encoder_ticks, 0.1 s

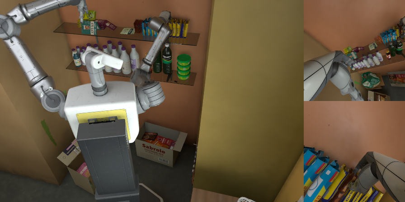R joints 66 -1 48 105 154 73 157, 782 -401 1393, 56 -32 -77, 68 -36 64, 16, tips 15 27 134, 16 70 135, 7 47 71, -11 45 63. L joints 141 61 -82 104 109 -91 74, 519 85 1599, 0 0 -100, -100 0 0, 104, tips 9 10 133, 25 -112 135, 6 -113 135, -11 -113 131. Torso joints 860. Camera -836 -187 2164, 74 -3 -67, -9 -99 -5
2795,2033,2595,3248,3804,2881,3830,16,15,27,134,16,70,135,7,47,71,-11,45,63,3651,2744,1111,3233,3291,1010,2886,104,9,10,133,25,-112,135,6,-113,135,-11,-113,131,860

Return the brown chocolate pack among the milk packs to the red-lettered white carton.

2788,2033,2577,3271,3804,2905,3837,1,16,35,132,17,63,133,7,48,70,-11,46,62,3651,2744,1111,3233,3292,1009,2886,104,9,10,133,25,-112,135,6,-113,135,-11,-113,131,860
